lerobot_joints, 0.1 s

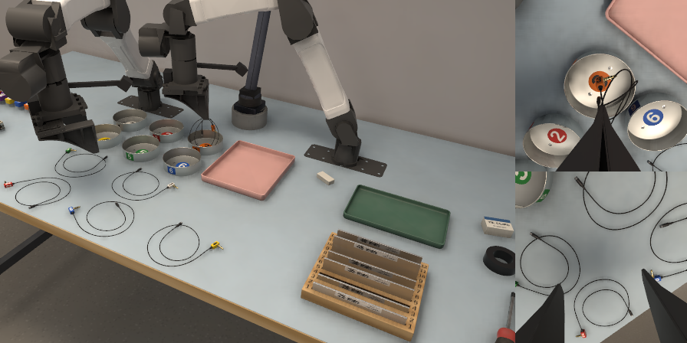R joints 16 40 52 90 89 51, 433 -153 915, -4 0 -100, 57 82 -2, 75. L joints 70 29 75 77 90 5, 177 -32 889, 0 2 -100, 91 42 1, 0. Camera 997 488 1378, -76 -34 -56, -44 90 4
{"right_j1.pos": 16.3, "right_j2.pos": 40.0, "right_j3.pos": 52.3, "right_j4.pos": 90.0, "right_j5.pos": 89.1, "right_j6.pos": 50.8, "right_grip.pos": 100, "left_j1.pos": 70.2, "left_j2.pos": 29.2, "left_j3.pos": 75.2, "left_j4.pos": 76.9, "left_j5.pos": 90.4, "left_j6.pos": 4.8, "left_grip.pos": 0}

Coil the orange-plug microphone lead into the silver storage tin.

{"right_j1.pos": 16.3, "right_j2.pos": 40.0, "right_j3.pos": 52.3, "right_j4.pos": 90.0, "right_j5.pos": 89.1, "right_j6.pos": 50.8, "right_grip.pos": 100, "left_j1.pos": 71.0, "left_j2.pos": 29.4, "left_j3.pos": 78.0, "left_j4.pos": 73.9, "left_j5.pos": 90.4, "left_j6.pos": 4.8, "left_grip.pos": 0}
